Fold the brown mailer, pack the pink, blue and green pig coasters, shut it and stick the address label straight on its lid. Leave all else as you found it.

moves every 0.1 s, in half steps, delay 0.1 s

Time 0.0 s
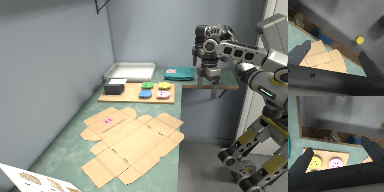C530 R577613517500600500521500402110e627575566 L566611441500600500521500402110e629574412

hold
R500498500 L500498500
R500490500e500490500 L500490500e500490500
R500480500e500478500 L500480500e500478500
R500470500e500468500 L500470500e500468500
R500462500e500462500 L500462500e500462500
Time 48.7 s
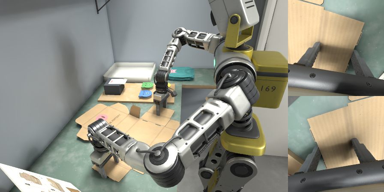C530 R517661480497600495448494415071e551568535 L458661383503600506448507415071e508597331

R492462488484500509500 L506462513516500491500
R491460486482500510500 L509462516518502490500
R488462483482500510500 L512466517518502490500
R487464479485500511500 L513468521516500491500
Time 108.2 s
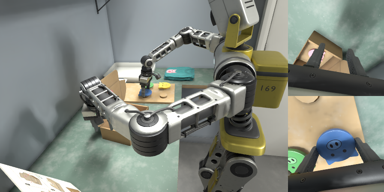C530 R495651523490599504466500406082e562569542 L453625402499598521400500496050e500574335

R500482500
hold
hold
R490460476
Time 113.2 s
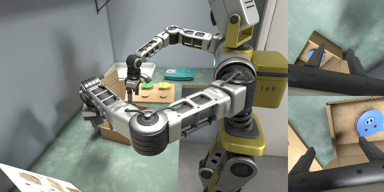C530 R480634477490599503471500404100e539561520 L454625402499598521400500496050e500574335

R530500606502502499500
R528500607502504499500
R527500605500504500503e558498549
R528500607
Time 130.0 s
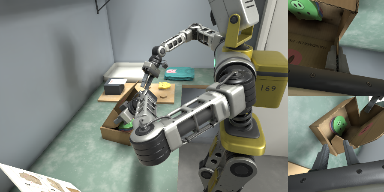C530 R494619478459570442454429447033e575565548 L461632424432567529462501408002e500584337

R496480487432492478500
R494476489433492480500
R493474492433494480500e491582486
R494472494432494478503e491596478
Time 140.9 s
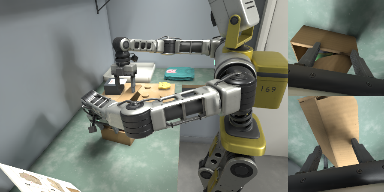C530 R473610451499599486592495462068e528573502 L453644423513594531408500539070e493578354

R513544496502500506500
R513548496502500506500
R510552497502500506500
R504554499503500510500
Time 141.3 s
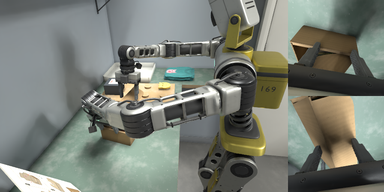C530 R476619449495599487592500462068e530578505 L453644423513594531408500539070e493578354

R500550500506500511500
R500532500
R498514501501500504500
hold
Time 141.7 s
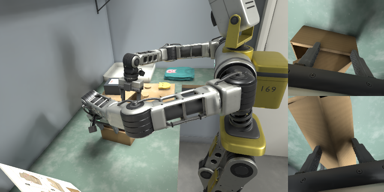C530 R477626449489599489592506462069e532583507 L453644423513594530408500539070e493578354

hold
R490516503499500496500
R487528504498500494500
R487534504
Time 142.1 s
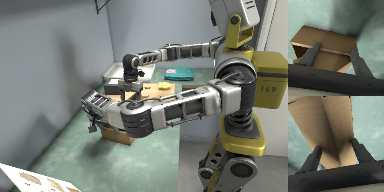C530 R476628449490599489592505462069e532584507 L453644423513594530408500539070e493578354

R489534506500500500500
R493532504502500506500
R496528501505500509500e507506508
R500528500506500513500e505504509
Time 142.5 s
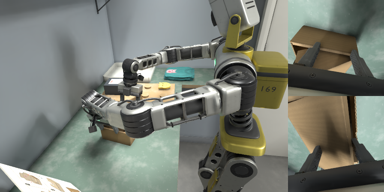C530 R475633450488599489592508462069e532587507 L453644423513594530408500539070e493578354

R502526499506500513500
R504524499504500513500
R506522498504500513500
R508520498504500511500
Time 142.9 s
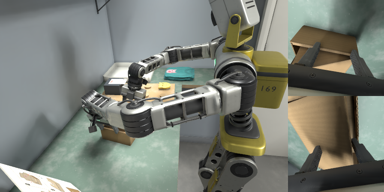C530 R477637449476597494591520463069e533587509 L453644423513594530408500539070e493578354

R510516497502500506500
R515508495498500494500
R524500490494500481500
R534496487490500470500
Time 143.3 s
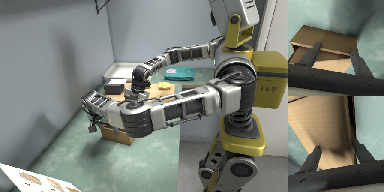C530 R479639448474596495590522463070e534589510 L453644423513594530408500539070e493578354

R537492484487500466500
R524494490491500478500
R509498495
hold
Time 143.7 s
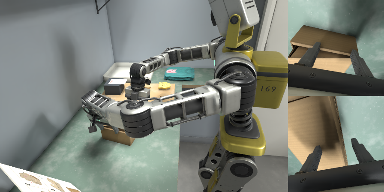C530 R485637446490599489592505462069e534589509 L453644423513594530408500539070e493578354

R500502500499500498500
R500504500
R504510499
R508520498
R508530498
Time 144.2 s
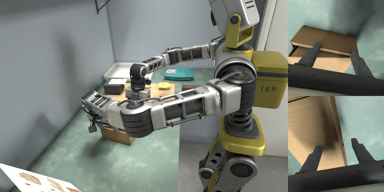C530 R485638446491599489592504462069e534590509 L453644423513594530408500539070e493578354

R504532499
R500528500
R500522500
R500516500
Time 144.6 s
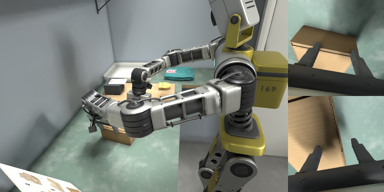C530 R486644445491599489592504462068e535592509 L453644424513594530408500539070e493578354

hold
hold
R499466509500500500500 L500494500
R497428524502498506495 L500480500
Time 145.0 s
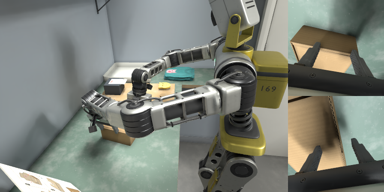C530 R486644445490599489592505462068e535593509 L453644424513594530408500539070e493578354

R494426559506498517500e517456553 L500464500
R496456592511496528494 L501460496500498500500
R493478609513496534500 L502464493498496501500
R492484612514496536495 L500468487498492501496
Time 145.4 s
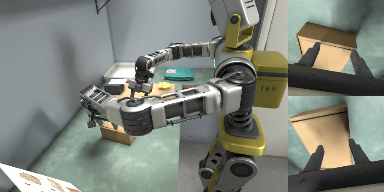C530 R485631460476597494591521465057e539586519 L453637423513595530408500538070e493575353

R492486612515496535500 L500472479496488501500
R492488612515496535494 L502476474496484501496
R492488612514496536500 L503480472496484501500
R494486611514496536495 L502484468496482499497e510478474
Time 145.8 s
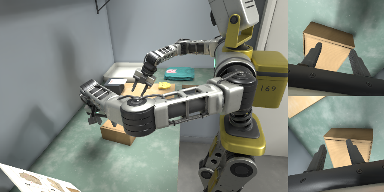C530 R483628484451587503583547471046e554584536 L453631419509595529404500529063e494572348

R494486611514496536500 L500486468494482500500e508480479
R493486609514496536494 L500486468494482500496
R491490610515496535500 L502488468494482502500
R485496610515496535495 L502488468496480501497
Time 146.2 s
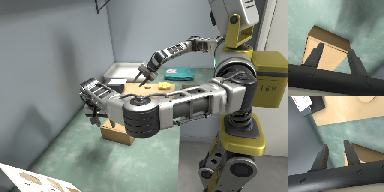C530 R482625508430571509568570479035e575584547 L453628412505597526401501516056e496568343

R481504609513496534500 L503488470496482501500
R475510607512496532495 L502488468494482500497
R473514605512496532500 L502488468494482500500
R474516597510498530500 L501490470496482499500
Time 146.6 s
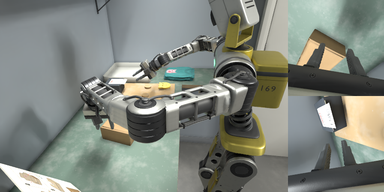C530 R478626531415551514550586489025e590584550 L454625405500597522400500502050e499567337

R484512560506498519500 L502494480
R494504521 L500498494498496501500
hold
R499500498
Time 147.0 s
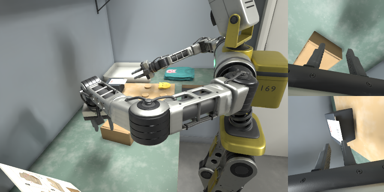C530 R475628542410540514540592494025e593587550 L454624402499598521400500495050e500566334

R496504499
R478516505
R461530508e460514492
R451538512e454520488 L500502500
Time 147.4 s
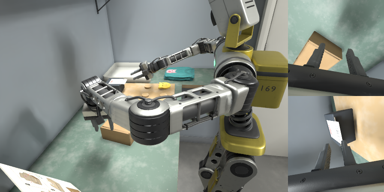C530 R473631542410540514540591493025e591588549 L454624402499598521400499495050e500566334

R451536512
R454530508
R456520508500502500500
R462508506
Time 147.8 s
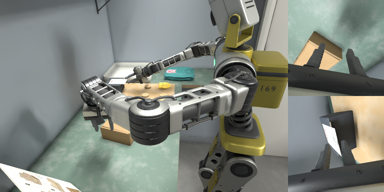C530 R462637544410540514540592493025e581593546 L454624402499598521400499496050e500566334

R472502505
R486498502
hold
hold
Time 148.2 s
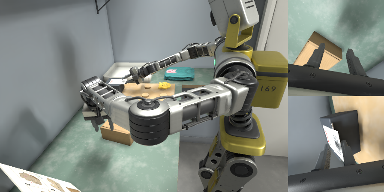C530 R457638545410540515540591493025e575594544 L454624402499598521400500496050e500566334

R500500500500500500487
hold
R500502500
hold
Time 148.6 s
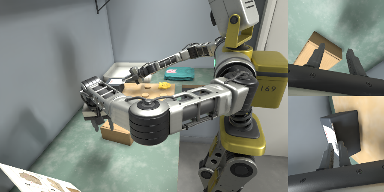C530 R457638545410540515540591493012e575594544 L454624402499598521400500496050e500566334

R502500499500500500496
R502500499
R503502501500500500493
R503504501
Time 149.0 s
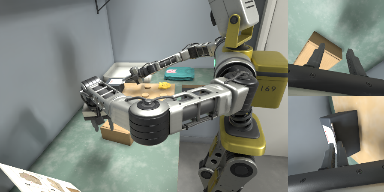C530 R457637545409540515539592493001e576594544 L454624402499598521400500496050e500566334

R506512500
R506500500501500502500
R504484501502500508500
R498460501502500512500
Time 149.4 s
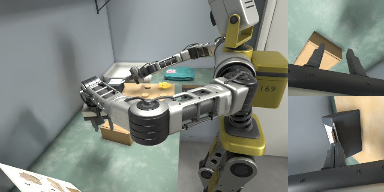C530 R457637545408537515537593494000e576595544 L454625402499598521400500496050e500566334

R490442503502500512500
R476428504502500512500
R472426505501500510500
R482452502
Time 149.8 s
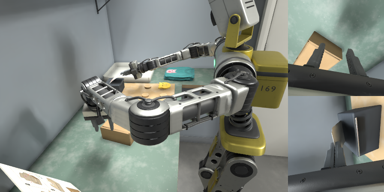C530 R454624546405529515528596495000e577594545 L454624402499598521400500496050e500566334

hold
R498500501
hold
R501500491 L500498500503504501505
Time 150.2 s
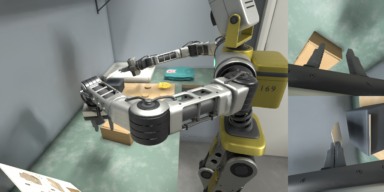C530 R453620546405528515527596495000e576591545 L454624402499598521400500496050e500566334

R512498458501504502500 L499494509504522507500
R523496421501506502500 L499490517509540514504
R527496401500506500500e500520494 L499488521512550519500
R528496398500508500500e491518490 L498488520512550519505e505500490
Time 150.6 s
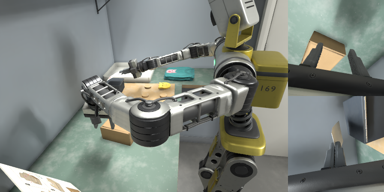C530 R456620535405527518527596495000e577594545 L454623404497597526401492515059e500566334

R528498398501508502500e484524484 L499488521511550520500e506498494
R529498400501506502500e479526480 L500486521511550520504
R527496401500506500500 L500488519512552519500
R526496399500508500500 L500486519512552519504
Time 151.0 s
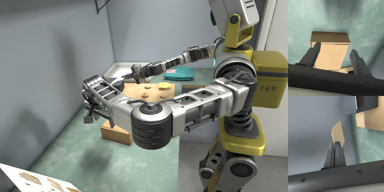C530 R462619513406526523526596494000e574599542 L454620409494593536416476549068e501567332

R526500399501508502500 L500488521512550519500
R529502400501506502500 L500486521512550519505
R529504402500506500500 L500486521512550519500
R527510401500508500500e451536440 L502488520511552520504
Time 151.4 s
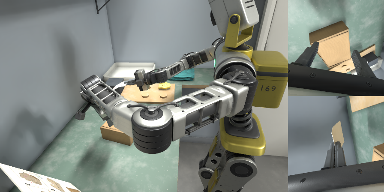C530 R468618492407526528524597492000e566607534 L454617413497589546443461572077e502569332

R527516401501508502500 L502488520511552520500
R528520403501508502500 L502488520512550519505
R528524403500506500500 L502486520512550519500e493502511
R528522403500506500500 L504486520511552520504
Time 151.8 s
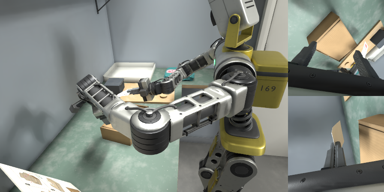C530 R473622471409525533523597491000e556615519 L454615417504584553480448583086e501572334

R528524403500506500500 L504486518511552520500
R526522410501506502500e476524413 L503490516512548517500
R515514443501504502500 L501494510507530510500
R504504480500502500500
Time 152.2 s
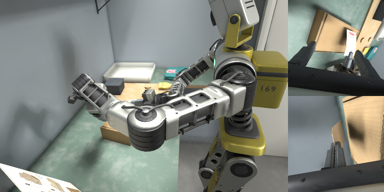C530 R479627451410524537522597490000e550622501 L455612421513581557516441579090e499573337

R500502500
hold
L500500500
R494508506
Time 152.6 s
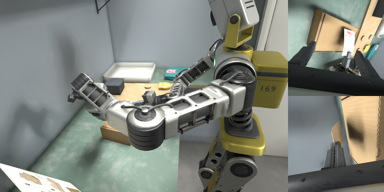C530 R479627450411524538522597490000e549623498 L455612421513581557518441579090e498573338

R489516510500498500500
R490520507
R497522503
R506526498
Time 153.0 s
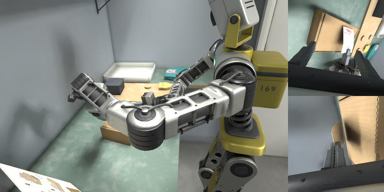C530 R477630452410524537522597491000e550623499 L455612421513581557518441579090e498573338

R513528494
R513530494
R511530494
R508528498
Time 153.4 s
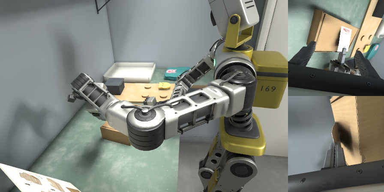C530 R479636451410524537523597490000e552625499 L455612421513581557518441579090e498573338

R506522498500500500510
R504512499500500500508
R502500499500500500505
R500494500
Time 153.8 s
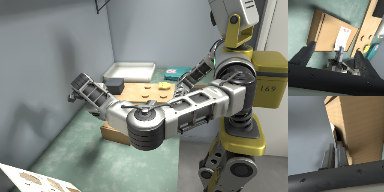C530 R480640450410524537522597491010e554627498 L455612421513581557518441579090e498573338

R500494500
R500496500
hold
hold
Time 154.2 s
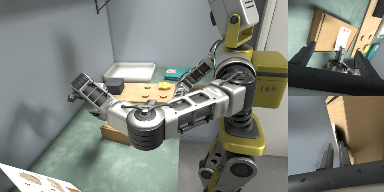C530 R480639450410524537522597491013e554626498 L455612421513581557518441579090e498573338

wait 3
R502500499
hold
hold
R526496490e501502497
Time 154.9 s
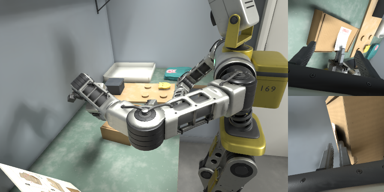C530 R480639450410524537522597490013e554626498 L455612421513581557518441579090e498573338

R544490481499498498503e504504494
R529476486498492488500e498496507
R500466500495486478493
R474476510495480470500
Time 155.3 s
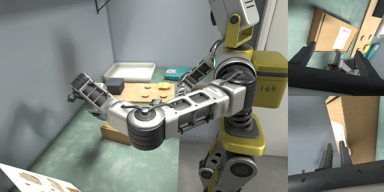C530 R486637448410528534526596491016e554627498 L455612421513581557518441579090e498573338

R464494512495474464500
R461504515493472460500
R459508515492474461492
R449512518492474463500
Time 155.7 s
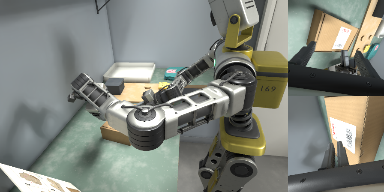C530 R480634450416551517551586493008e552621506 L455612421513581557518441579090e498573338

R440518523493476466500
R429524529495484477500
R428530530496492489500
R454532519
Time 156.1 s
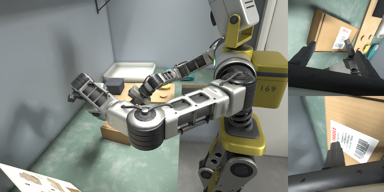C530 R467638455428570502570572499000e548614511 L455612421513581557518441579090e498573338

R485528507
R499518498
R501508497
R503498497
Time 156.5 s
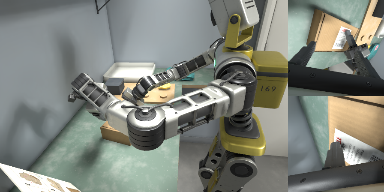C530 R461642458429570500570571499000e548614511 L455612421513581557518441579090e498573338

R509488495
R537490484
R560502477
R547516483
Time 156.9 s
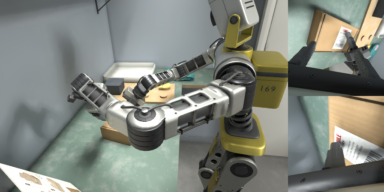C530 R464640456429571500571571499000e548614511 L455612421513581557518441579090e498573338

R517518494
hold
hold
R500498500
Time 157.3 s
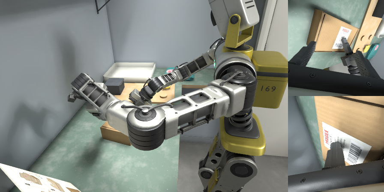C530 R470642454429570501570571499000e551616511 L455612421513581557518441579090e498573338

R507488496
R533490485
R558500477e511510503
R545514483
